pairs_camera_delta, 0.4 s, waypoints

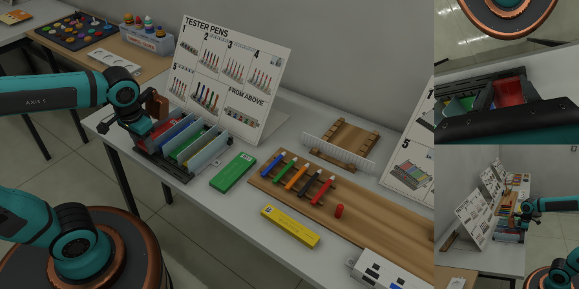R -219 3 1033, 12 66 74, -76 -42 50, 53. Base. Camera 734, -5 -73 -68

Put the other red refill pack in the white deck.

position x=-2 y=+2 z=-2 rotation rx=+0.1 ry=+0.0 rz=+0.0 grip=+15 | base forward=+0 left=+0 turn_left=+0.0
